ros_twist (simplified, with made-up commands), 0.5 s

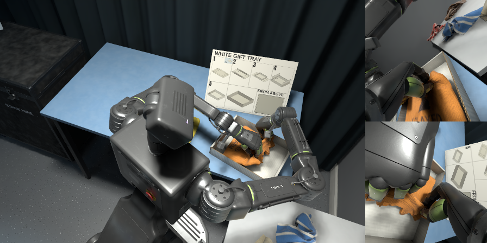R 548 -137 873, 18 -29 -94, 4 96 -29, 4, tips 14 31 124, 22 50 126, 4 50 127, -13 47 122, -27 49 109. L 430 -148 875, 23 -23 -95, -28 92 -29, 1, tips 23 -40 124, 23 -59 126, 9 -54 127, -13 -50 123, -28 -49 110. Base. Camera -260 -361 1892, 46 43 -78, 70 -72 1

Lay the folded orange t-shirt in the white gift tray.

right_twist: {linear: {x: -0.002, y: 0.006, z: -0.027}, angular: {x: 0.01, y: -0.04, z: 0.00}}
right_gripper: {position: 0.000}
right_thumb: {thumb_x: 0.000, thumb_y: 0.000, thumb_z: 0.000}
right_index: {index_x: 0.000, index_y: 0.000, index_z: 0.000}
right_middle: {middle_x: 0.000, middle_y: 0.000, middle_z: 0.000}
right_ring: {ring_x: 0.000, ring_y: 0.000, ring_z: 0.000}
right_little: {little_x: 0.000, little_y: 0.000, little_z: 0.000}
left_twist: {linear: {x: -0.001, y: 0.005, z: -0.027}, angular: {x: 0.01, y: -0.03, z: 0.00}}
left_gripper: {position: 0.000}
left_thumb: {thumb_x: 0.000, thumb_y: 0.000, thumb_z: 0.000}
left_index: {index_x: 0.000, index_y: 0.000, index_z: 0.000}
left_middle: {middle_x: 0.000, middle_y: 0.000, middle_z: 0.000}
left_ring: {ring_x: 0.000, ring_y: 0.000, ring_z: 0.000}
left_little: {little_x: 0.000, little_y: 0.000, little_z: 0.000}
cmd_vel: {linear: {x: 0.000, y: 0.000}, angular: {z: 0.000}}
